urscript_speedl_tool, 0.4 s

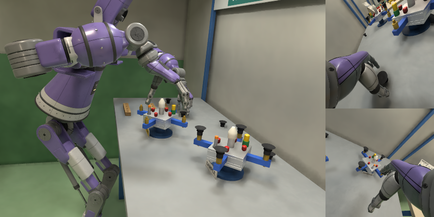R 25 218 734, 0 100 0, 99 0 -13, 96, tips 15 -12 123, 21 106 124, 4 106 125, -13 107 122. L 146 429 1312, 0 100 1, -52 -1 85, 50, tips 15 -1 124, 15 -90 125, 6 -43 74, -10 -40 66. Base. Camera 468, 2 31 95, 100 -6 0

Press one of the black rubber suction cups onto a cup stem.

speedl(in_tool([0.000, 0.000, 0.000, 0.00, 0.00, 0.00]), a=5) # right
rq_move(0) # right
set_thumb([0.000, 0.000, 0.000]) # right
set_index([0.000, 0.000, 0.000]) # right
set_middle([0.000, 0.000, 0.000]) # right
set_ring([0.000, 0.000, 0.000]) # right
speedl(in_tool([-0.001, -0.002, 0.054, 0.02, 0.02, 0.00]), a=5) # left
rq_move(157) # left
set_thumb([0.000, -0.016, 0.000]) # left
set_index([0.000, 0.010, 0.000]) # left
set_middle([0.000, -0.003, 0.000]) # left
set_ring([0.000, 0.000, 0.000]) # left
set_base([0.000, 0.000, 0.000])
